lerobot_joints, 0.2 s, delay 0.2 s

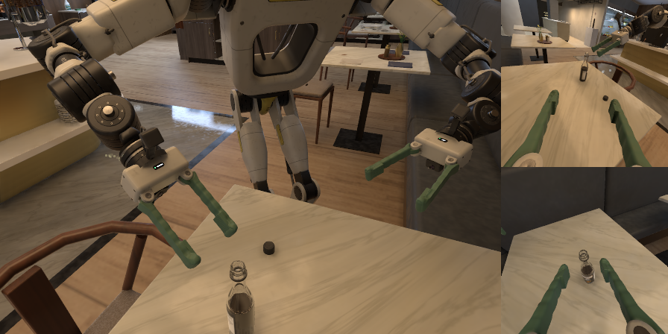R joints 55 68 -33 99 -36 -4 68, 674 -433 198, 70 41 -58, 50 -86 0, 64. L joints 83 25 -68 78 -34 16 47, 656 -49 184, 16 -93 -34, -99 -17 0, 104. Torso joints 452. Camera 999 -478 538, -79 28 -54, 35 94 -2
{"right_j1.pos": 55.4, "right_j2.pos": 67.9, "right_j3.pos": -33.4, "right_j4.pos": 99.1, "right_j5.pos": -35.7, "right_j6.pos": -3.6, "right_j7.pos": 68.3, "right_grip.pos": 52, "left_j1.pos": 83.0, "left_j2.pos": 25.1, "left_j3.pos": -68.3, "left_j4.pos": 77.5, "left_j5.pos": -33.8, "left_j6.pos": 16.1, "left_j7.pos": 47.1, "left_grip.pos": 84, "t1.pos": 451.8}

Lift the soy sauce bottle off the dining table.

{"right_j1.pos": 56.4, "right_j2.pos": 66.0, "right_j3.pos": -34.0, "right_j4.pos": 97.6, "right_j5.pos": -36.1, "right_j6.pos": -4.3, "right_j7.pos": 67.2, "right_grip.pos": 52, "left_j1.pos": 83.2, "left_j2.pos": 25.0, "left_j3.pos": -68.4, "left_j4.pos": 77.2, "left_j5.pos": -33.9, "left_j6.pos": 16.4, "left_j7.pos": 47.0, "left_grip.pos": 84, "t1.pos": 451.8}
